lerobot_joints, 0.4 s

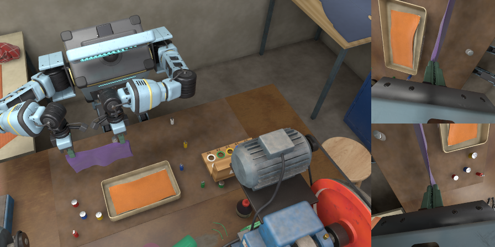R joints 139 56 -79 116 100 -103 -28, 476 -261 178, 12 0 -99, 99 -1 12, 2. L joints 139 3 -80 88 95 -100 -3, 481 -62 174, 14 0 -99, -99 0 -14, 2. Torso joints 265. Base. Camera 1292 -89 1239, -58 22 -78, 37 93 -1
{"right_j1.pos": 139.1, "right_j2.pos": 55.6, "right_j3.pos": -79.4, "right_j4.pos": 115.6, "right_j5.pos": 100.5, "right_j6.pos": -102.6, "right_j7.pos": -28.1, "right_grip.pos": 2, "left_j1.pos": 138.7, "left_j2.pos": 2.6, "left_j3.pos": -80.4, "left_j4.pos": 88.3, "left_j5.pos": 94.8, "left_j6.pos": -100.1, "left_j7.pos": -3.2, "left_grip.pos": 2, "t1.pos": 264.9, "forward.pos": 0.0, "left.pos": 0.0, "turn_left.pos": 0.0}

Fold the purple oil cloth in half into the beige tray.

{"right_j1.pos": 139.0, "right_j2.pos": 46.7, "right_j3.pos": -81.1, "right_j4.pos": 111.0, "right_j5.pos": 95.8, "right_j6.pos": -99.4, "right_j7.pos": -24.8, "right_grip.pos": 0, "left_j1.pos": 138.0, "left_j2.pos": 10.1, "left_j3.pos": -80.9, "left_j4.pos": 91.4, "left_j5.pos": 91.4, "left_j6.pos": -99.8, "left_j7.pos": -8.4, "left_grip.pos": 0, "t1.pos": 266.2, "forward.pos": 0.0, "left.pos": 0.2, "turn_left.pos": 0.0}
